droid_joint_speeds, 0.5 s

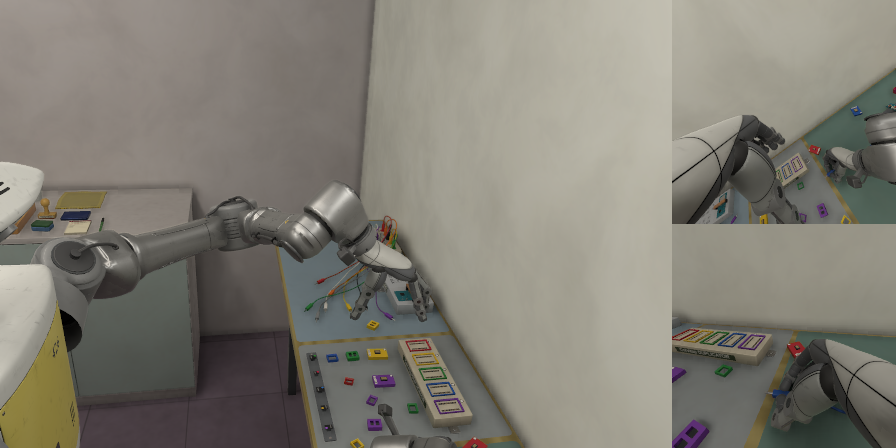R joints 71 11 -82 48 -126 23 -96, 729 194 7, 0 61 -79, 100 0 0, 0, tips 18 39 121, 20 60 123, 7 47 75, -11 43 67. L joints 63 60 -39 124 59 -97 66, 637 225 334, 0 0 -100, -100 0 0, 104, tips 9 10 133, 25 -112 135, 7 -113 135, -11 -113 131. Torso joints 748. Base. Camera 370 -577 901, 18 89 -42, 98 -17 5

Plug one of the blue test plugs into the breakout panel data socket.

[0.06, 0.07, 0.02, 0.14, -0.02, 0.10, 0.07, 1.00, -0.002, -0.024, 0.014, -0.005, 0.024, 0.017, 0.000, 0.000, -0.009, 0.000, 0.004, -0.010, 0.00, 0.00, 0.00, 0.00, 0.00, 0.00, 0.00, 0.00, 0.000, 0.000, 0.000, 0.000, 0.000, 0.000, 0.000, 0.000, 0.000, 0.000, 0.000, 0.000, 0.000, 0.000, 0.000, 0.000]
